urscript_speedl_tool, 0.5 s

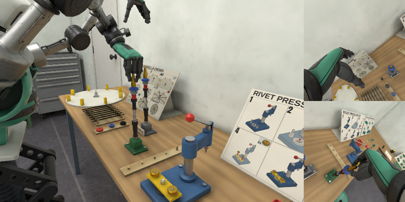R -70 158 741, 0 100 0, 86 -1 -51, 4, tips 12 31 124, 16 57 125, 6 44 71, -10 40 63, -21 40 57. L -69 -66 1011, 0 100 0, -90 0 -44, 96, tips 15 12 123, 21 -106 124, 4 -106 125, -13 -107 122, -28 -104 102. Base. Camera 468, 0 32 95, 100 1 0

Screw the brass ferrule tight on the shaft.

speedl(in_tool([0.000, -0.002, -0.001, 0.01, 0.00, 1.84]), a=5) # right
rq_move(255) # right
set_thumb([0.003, 0.010, -0.003]) # right
set_index([0.001, -0.011, -0.004]) # right
set_middle([0.000, 0.001, -0.011]) # right
set_ring([0.000, 0.000, -0.009]) # right
set_little([-0.001, 0.001, -0.008]) # right
speedl(in_tool([0.000, 0.000, 0.000, 0.00, 0.00, 0.00]), a=5) # left
rq_move(0) # left
set_thumb([0.000, 0.000, 0.000]) # left
set_index([0.000, 0.000, 0.000]) # left
set_middle([0.000, 0.000, 0.000]) # left
set_ring([0.000, 0.000, 0.000]) # left
set_little([0.000, 0.000, 0.000]) # left
set_base([0.000, 0.000, 0.000])
